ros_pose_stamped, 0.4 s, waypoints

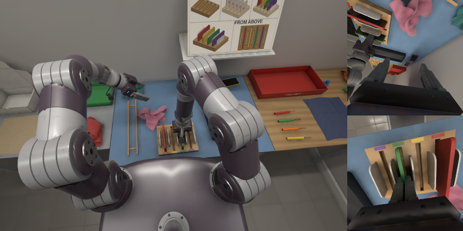R 345 -62 871, 1 0 -100, -7 100 0, 8. L 497 121 1063, 19 -61 -77, 96 29 0, 79. Base. Head -3 60. Camera 9 -2 1666, 49 -3 -87, -5 -100 0
right_pose: {position: {x: 0.3452, y: -0.0619, z: 0.8712}, orientation: {x: -0.033, y: 0.999, z: 0.001, w: 0.006}}
right_gripper: {position: 0.0084}
left_pose: {position: {x: 0.4966, y: 0.1210, z: 1.0633}, orientation: {x: 0.561, y: 0.754, z: -0.202, w: 0.275}}
left_gripper: {position: 0.0794}
base: {forward: 0.0000, left: 0.0000, turn_left: 0.000}
head: {pan: -0.051, tilt: 1.051}

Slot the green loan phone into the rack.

right_pose: {position: {x: 0.3451, y: -0.0620, z: 0.8719}, orientation: {x: -0.033, y: 0.999, z: 0.001, w: 0.007}}
right_gripper: {position: 0.0234}
left_pose: {position: {x: 0.4968, y: 0.1213, z: 1.0636}, orientation: {x: 0.561, y: 0.754, z: -0.202, w: 0.275}}
base: {forward: 0.0002, left: 0.0000, turn_left: 0.000}
head: {pan: -0.053, tilt: 1.048}
